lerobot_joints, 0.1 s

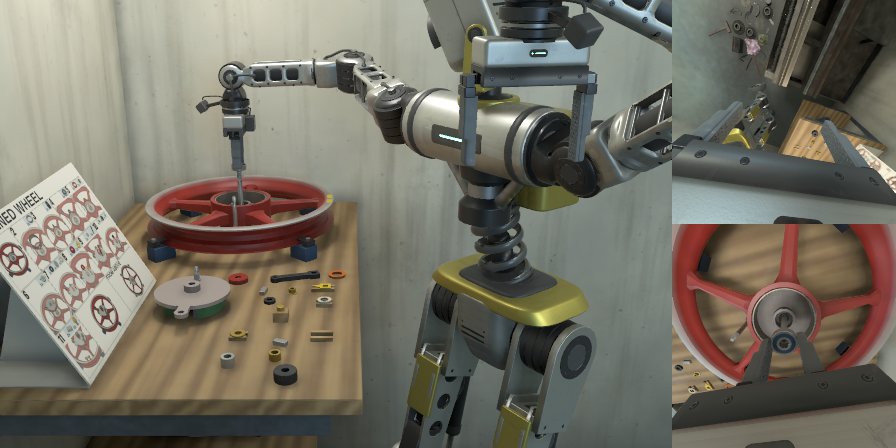R joints 66 114 -73 73 -79 88 -4, 171 -699 188, 0 0 -100, -57 -82 0, 35. L joints 161 60 -126 95 -55 115 -86, 340 350 433, 0 0 -100, 89 -46 0, 110. Torso joints 464. Base. Camera 939 884 616, -52 -79 -32, -83 56 -1
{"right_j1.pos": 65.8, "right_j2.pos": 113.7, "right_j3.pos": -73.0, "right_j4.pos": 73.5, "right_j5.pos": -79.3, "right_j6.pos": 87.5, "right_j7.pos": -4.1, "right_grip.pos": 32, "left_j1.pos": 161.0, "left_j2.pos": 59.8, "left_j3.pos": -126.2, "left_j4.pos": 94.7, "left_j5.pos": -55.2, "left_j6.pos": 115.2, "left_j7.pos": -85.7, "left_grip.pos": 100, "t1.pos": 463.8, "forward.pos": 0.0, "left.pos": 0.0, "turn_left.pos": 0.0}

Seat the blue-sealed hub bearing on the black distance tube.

{"right_j1.pos": 65.9, "right_j2.pos": 113.8, "right_j3.pos": -74.0, "right_j4.pos": 74.0, "right_j5.pos": -79.0, "right_j6.pos": 86.5, "right_j7.pos": -4.0, "right_grip.pos": 0, "left_j1.pos": 161.1, "left_j2.pos": 59.8, "left_j3.pos": -126.2, "left_j4.pos": 94.7, "left_j5.pos": -55.2, "left_j6.pos": 115.2, "left_j7.pos": -85.7, "left_grip.pos": 100, "t1.pos": 463.9, "forward.pos": -0.1, "left.pos": 0.0, "turn_left.pos": 0.0}
